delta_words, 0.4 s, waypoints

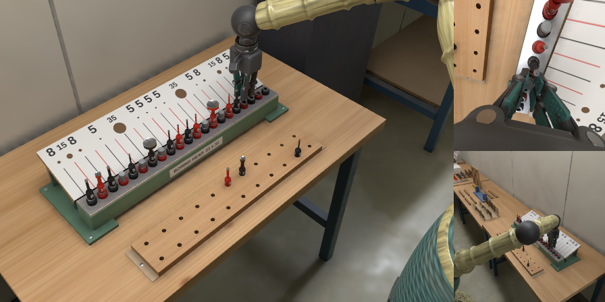R 55 908 1173, 0 100 0, -70 0 72, 13. Base. Camera 1043, 0 70 71, 100 0 0

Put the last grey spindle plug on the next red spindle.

R down 2 near 1 tipaway 0 close 13 B500500500
